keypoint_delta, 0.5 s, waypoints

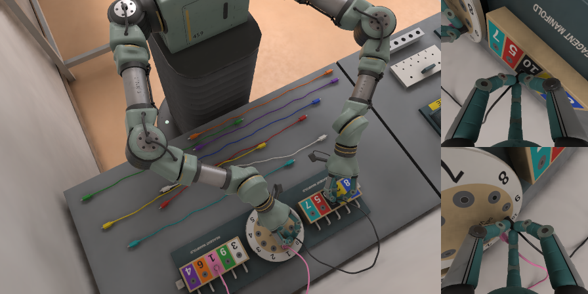R 211 969 80, 57 66 -50, 49 -75 -44, 7, tips 0 -17 147, 9 1 144, -8 2 143. L 357 969 193, -3 68 -74, 2 74 68, 7, tips 0 17 147, 8 -1 143, -9 -1 143. Base. Camera 1868, 0 94 35, 100 0 0

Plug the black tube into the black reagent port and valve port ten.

R502498500495505501500498497t500502499i505507503m494507504 L500498500500504502500497496t500498500i506492504m495493504 B500500500
